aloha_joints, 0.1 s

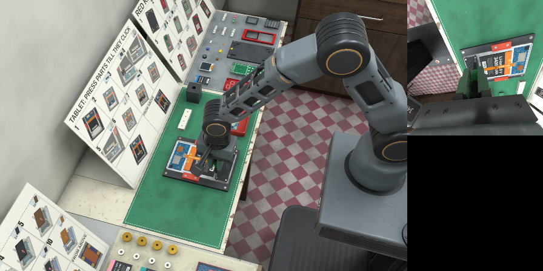R joints -12 29 112 0 38 -76, 471 90 109, 0 0 -100, 100 -2 0, 13. Torso joints 522. Base. Camera 294 742 1121, 19 -57 -80, -96 -30 -1
[-0.216, 0.512, 1.961, -0.005, 0.672, -1.327, 0.14, 0.522, 0.000, 0.000, 0.000]

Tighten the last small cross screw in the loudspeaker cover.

[-0.215, 0.519, 1.956, -0.002, 0.671, -0.808, 0.07, 0.522, 0.000, 0.000, 0.000]
